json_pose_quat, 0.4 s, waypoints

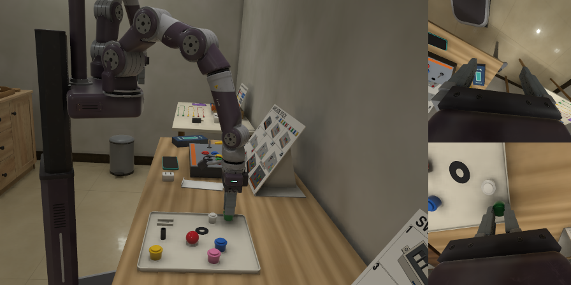R 314 -507 905, 0 0 -100, 34 94 0, 23. L 235 371 1169, 0 0 -100, 0 100 0, 94. Base. Camera -138 -1321 1380, 41 87 -28, 91 -41 7
{"right": {"position": [0.314, -0.507, 0.905], "rotation": [0.002, 0.170, 0.985, -0.001], "gripper": 0.023}, "left": {"position": [0.235, 0.371, 1.169], "rotation": [0.001, 0.000, -1.000, -0.001], "gripper": 0.094}, "base": [0.000, 0.000, 0.000]}

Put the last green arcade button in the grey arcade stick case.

{"right": {"position": [0.319, -0.491, 0.963], "gripper": 0.000}, "left": {"position": [0.234, 0.371, 1.169], "rotation": [0.001, 0.000, -1.000, 0.000]}}
